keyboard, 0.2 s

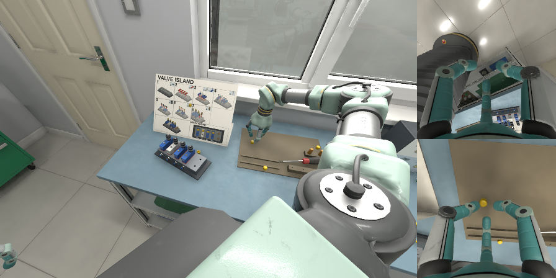R 235 569 568, -3 100 1, 77 3 -64, 30, tips 0 -23 147, 20 11 147, -20 12 147. L -454 434 32, 0 100 -1, -93 0 37, 41, tips 0 28 146, 25 -14 147, -25 -15 147. Base. Head -38 46. Camera 1394, 0 72 70, 100 0 0

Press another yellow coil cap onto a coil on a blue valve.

R> a6 f1 w2
